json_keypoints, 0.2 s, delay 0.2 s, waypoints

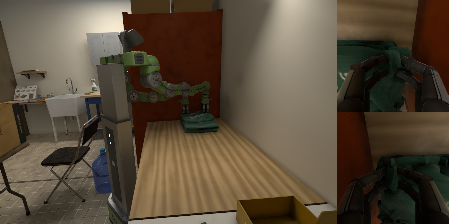R 717 -165 93, 4 6 -100, -62 -78 -7, 16, tips 19 -18 143, 18 14 142, -18 15 142, -18 -15 142. L 570 -43 93, 4 4 -100, 62 78 6, 23, tips 18 20 143, 18 -19 143, -18 -17 143, -18 17 143. Base. Camera -613 -1181 533, 63 74 -25, 75 -66 -5
{"right": {"points": [711.5, -171.9, 212.5, 727.7, -151.0, 94.1, 705.5, -178.6, 91.5], "thumb": [18.5, -17.6, 142.9], "index": [18.4, 13.9, 141.6], "middle": [-18.4, 14.6, 142.0], "ring": [-18.4, -15.3, 142.2]}, "left": {"points": [565.7, -48.3, 212.8, 583.8, -26.5, 94.2, 556.8, -60.3, 91.8], "thumb": [18.3, 20.5, 143.5], "index": [18.4, -18.9, 143.1], "middle": [-18.4, -16.8, 142.5], "ring": [-18.4, 16.7, 142.6]}, "base": [0.0, 0.0, 0.000]}

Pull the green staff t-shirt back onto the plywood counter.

{"right": {"points": [710.9, -172.4, 210.5, 723.1, -156.7, 91.7, 710.6, -172.3, 90.1], "thumb": [18.5, -12.2, 143.7], "index": [18.4, 8.3, 142.4], "middle": [-18.4, 7.0, 141.9], "ring": [-18.4, -7.9, 142.1]}, "left": {"points": [564.6, -48.8, 211.1, 576.3, -35.3, 92.0, 563.8, -50.9, 90.7], "thumb": [18.3, 8.8, 142.5], "index": [18.4, -5.4, 141.3], "middle": [-18.4, -4.3, 140.9], "ring": [-18.4, 4.4, 140.8]}, "base": [0.2, 0.0, 0.000]}
